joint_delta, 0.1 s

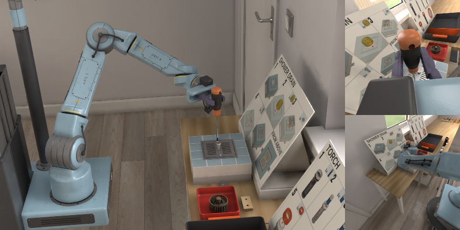R joints -67 39 -66 109 -89 54 114, 589 2 234, 53 -85 -6, -85 -53 1, 33. Torso joints 345. Base. Camera 404 -1583 1078, 1 87 -49, 100 -5 -5

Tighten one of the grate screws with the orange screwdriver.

R524521516461563555432467 B500500500
